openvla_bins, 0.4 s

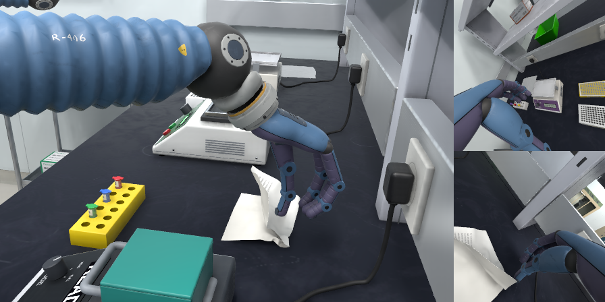R 93 74 591, 6 91 40, 99 -10 9, 19, tips 15 25 144, 23 59 142, 6 58 142, -11 59 137. L -121 -505 1144, -2 92 40, -82 21 -53, 116, tips 15 27 139, 23 -111 142, 6 -111 142, -10 -112 137. Camera 373, 2 -92 -40

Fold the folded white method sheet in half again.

126 129 126 128 180 146 41 128 128 128 128 128 128 128 128 128 128 128 128 128 128 128 128 128 128 255 128 128 128 128 128 128 128 128 128 128 128 128
